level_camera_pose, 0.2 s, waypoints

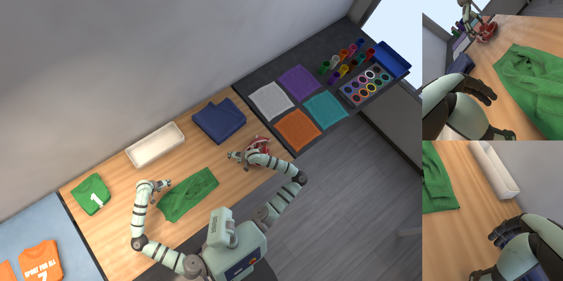R 241 1751 624, 0 100 0, -86 0 51, 50, tips 13 8 104, 18 71 105, 4 71 105. L -182 1724 432, 0 100 1, -80 1 -59, 50, tips 13 -8 104, 18 -70 105, 4 -71 105. Base. Camera 2662, 5 92 39, 100 -5 0
R560938406500600500414500551050t500500500i500500500m500500500 L454931358500600501420501441050t500500500i500500500m500500500 B500500500

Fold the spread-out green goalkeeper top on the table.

R560938405500600500414500550054t500497500i500503500m500503500 L454931358500600501420500441053t500502500i500497500m500498500
